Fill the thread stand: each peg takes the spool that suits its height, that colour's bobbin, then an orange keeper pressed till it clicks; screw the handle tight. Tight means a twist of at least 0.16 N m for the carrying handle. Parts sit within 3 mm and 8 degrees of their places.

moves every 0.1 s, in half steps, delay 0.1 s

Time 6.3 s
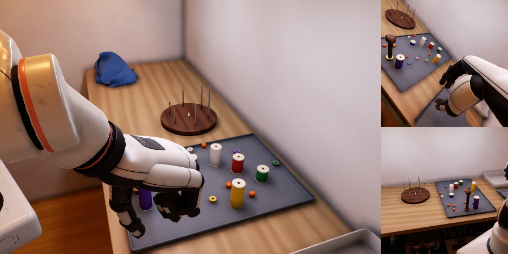C532 R491595335500600500577500564042t522535677i533599678m509599678r486557594l470555585e386494359

hold
R499500502
hold
hold
R498498503
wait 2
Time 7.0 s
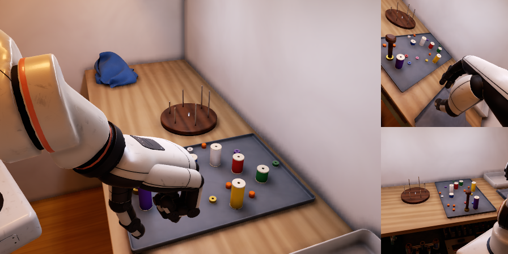C532 R491595335500600500577500564042t522535677i533599678m509599678r486557594l470555585e386494359

R502500504
R510506522
R518512545500498500500
R526518572
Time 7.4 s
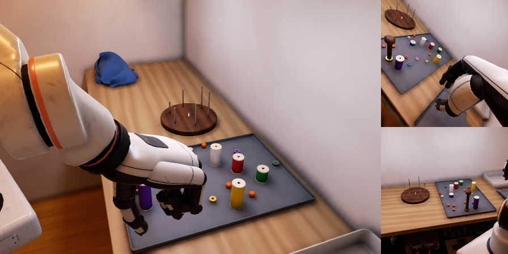C532 R493596338500600500577500564042t522535677i533599678m509599678r486557594l470555585e387494359

R533520588501496498500
R534522598501496498500
R532524601501496498500
R529522599501496498500
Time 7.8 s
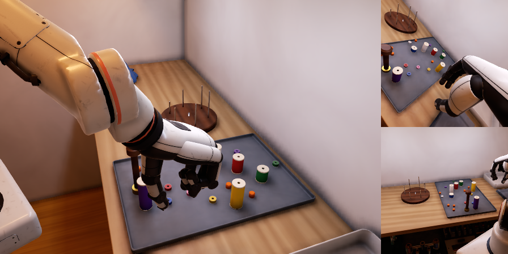C532 R500601357499600500575501566042t522535677i533599678m509599678r486557594l470555585e389494360

R524522599502496497500
R522522602502496497500
R519522600502496497500
R516524601502496497500
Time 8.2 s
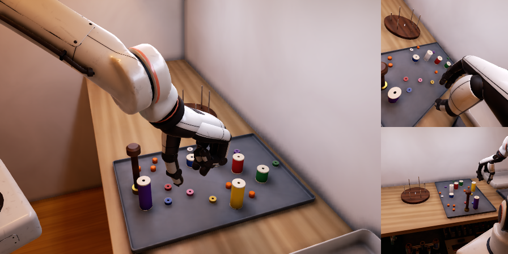C532 R506606379498600499573502569043t522535677i533599678m509599678r486557594l470555585e394495362

R512524604502494497500
R510524604
R508526603502496497500
R502528602502496497500
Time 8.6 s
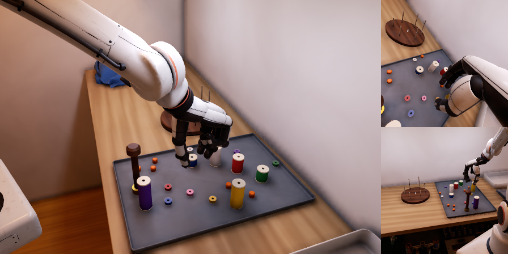C532 R509612402499600499570502571043t522535677i533599678m509599678r486557594l470555585e400496365

R497530599504496498500
R494532600504496498500
R492538595
R490544582502498497500
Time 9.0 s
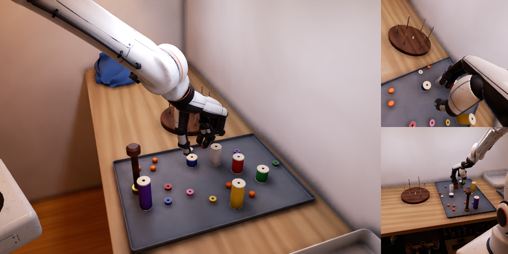C532 R509620424499600499568501573043t522535677i533599678m509599678r486557594l470555585e407498371

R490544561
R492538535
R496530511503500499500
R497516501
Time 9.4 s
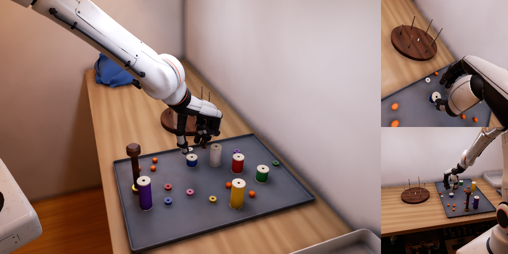C532 R507629435500600499568501574043t522535677i533599678m509599678r486557594l470555585e413501377

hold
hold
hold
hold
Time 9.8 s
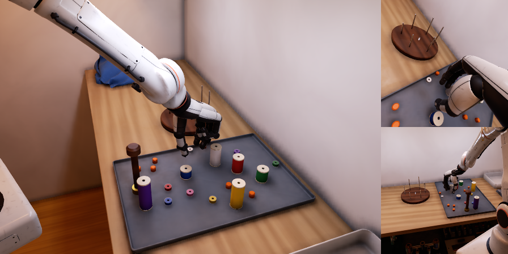C532 R507631435500600500568500574043t522535677i533599678m509599678r486557594l470555585e414502378

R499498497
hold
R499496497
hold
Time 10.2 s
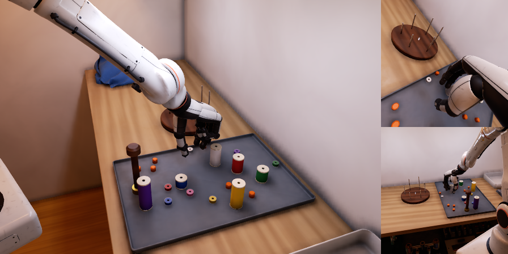C532 R507630435500600500568500574043t522535677i533599678m509599678r486557594l470555585e414502377

hold
hold
R491486479500494500500
R484476454500488500500
R479474428502480501500
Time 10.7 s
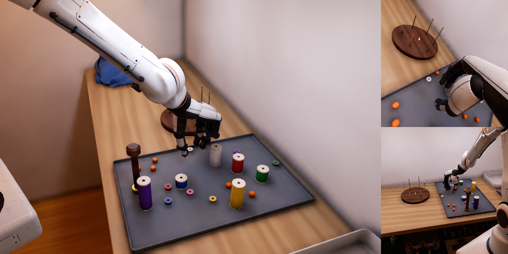C532 R507629433500600499566500575043t522535677i533599678m509599678r486557594l470555585e413501376

R472484411502472501500
R473494409500472500500
R475506422499478502500
R484518452498486503500
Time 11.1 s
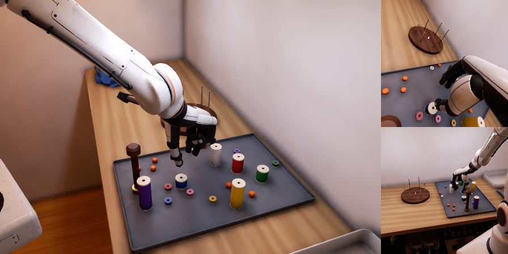C532 R502626416502600501552499585043t522535677i533599678m509599678r486557594l470555585e408498369

R491524479
R497518494
hold
hold
